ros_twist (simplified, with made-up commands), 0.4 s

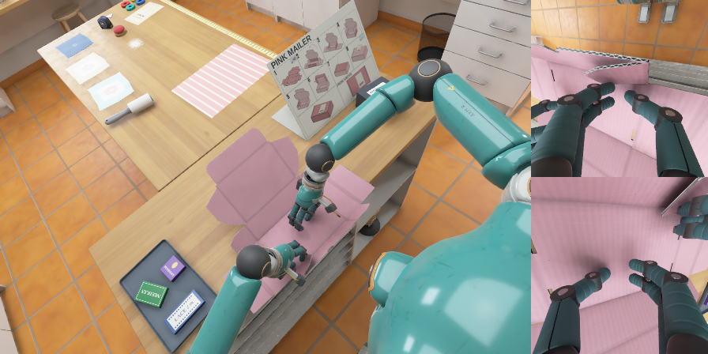R 438 -12 867, -1 37 -93, -5 93 37, 25, tips 0 -21 145, 12 21 146, -12 21 146. L 370 91 874, 2 -41 -91, -5 91 -41, 13, tips 0 16 146, 12 -14 146, -12 -14 146. Base. Camera 126 224 1697, 51 -26 -82, -66 -73 -18

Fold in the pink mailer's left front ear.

right_twist: {linear: {x: 0.000, y: 0.000, z: 0.000}, angular: {x: 0.00, y: 0.00, z: 0.00}}
right_gripper: {position: 0.035}
right_thumb: {thumb_x: 0.000, thumb_y: 0.000, thumb_z: 0.000}
right_index: {index_x: 0.000, index_y: 0.000, index_z: 0.000}
right_middle: {middle_x: 0.000, middle_y: 0.000, middle_z: 0.000}
left_twist: {linear: {x: -0.012, y: -0.009, z: -0.002}, angular: {x: 0.00, y: 0.00, z: 0.00}}
left_gripper: {position: 0.014}
left_thumb: {thumb_x: 0.000, thumb_y: 0.000, thumb_z: 0.000}
left_index: {index_x: 0.000, index_y: 0.000, index_z: 0.000}
left_middle: {middle_x: 0.000, middle_y: 0.000, middle_z: 0.000}
cmd_vel: {linear: {x: 0.000, y: 0.000}, angular: {z: 0.000}}
